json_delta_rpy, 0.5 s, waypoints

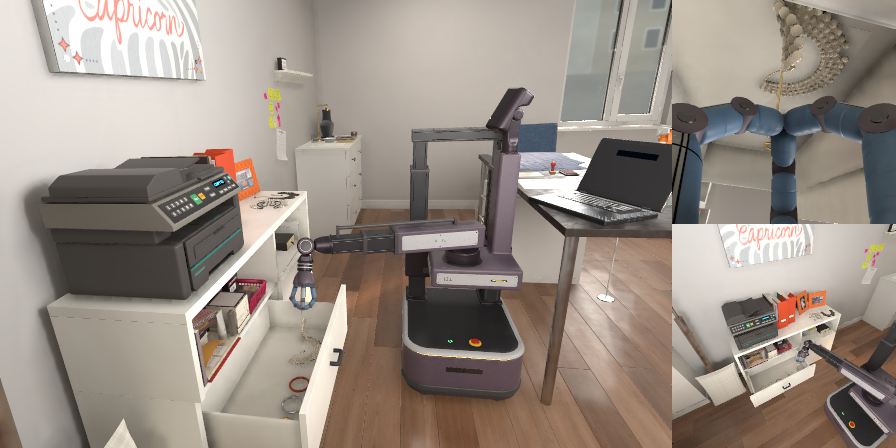R 332 -625 133, 45 0 -89, 27 95 13, 3, tips 0 -9 133, 8 4 133, -9 5 133. Camera 1621 -246 920, -93 -17 -31, -16 99 -4

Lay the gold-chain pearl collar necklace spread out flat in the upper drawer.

{"arm": {"position": {"x": 27.4, "y": -27.7, "z": -24.7}, "rotation": {"roll": -1.0, "pitch": 20.0, "yaw": 5.2}, "grip": 0.00, "thumb": {"thumb_x": 0.0, "thumb_y": 5.1, "thumb_z": -3.4}, "index": {"index_x": -7.3, "index_y": -3.8, "index_z": -5.2}, "middle": {"middle_x": 9.0, "middle_y": -5.1, "middle_z": -7.0}}}
